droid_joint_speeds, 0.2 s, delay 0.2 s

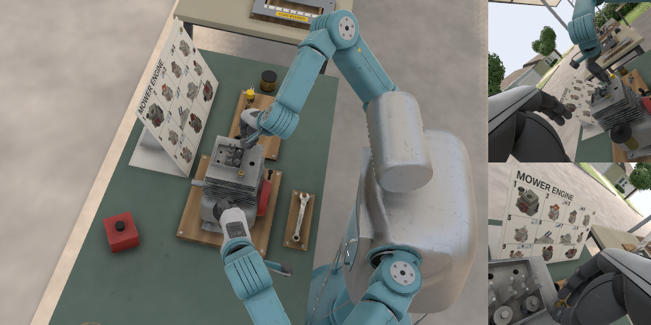R joints 152 16 -117 109 107 -96 137, 477 -132 1022, 0 0 -100, 50 -87 0, 11, tips 16 34 124, 22 59 125, 5 60 125. L joints 105 65 -53 105 123 -73 -20, 479 211 1128, 13 -32 -94, -35 87 -34, 82, tips 15 2 125, 21 -96 126, 4 -96 125. Torso joints 186. Base. Camera 459 779 2169, 1 -59 -81, -99 -14 9

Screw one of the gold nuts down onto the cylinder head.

[-0.07, 0.85, 0.16, 0.52, -0.60, 0.88, -1.87, 0.87, 0.000, 0.000, 0.000, -0.005, 0.001, 0.000, 0.000, 0.000, 0.000, 0.02, 0.00, 0.01, -0.01, 0.01, -0.02, 0.01, 0.14, 0.000, 0.000, 0.000, 0.000, 0.000, 0.000, 0.000, 0.000, 0.000, -0.006, 0.000, 0.000, 0.00]
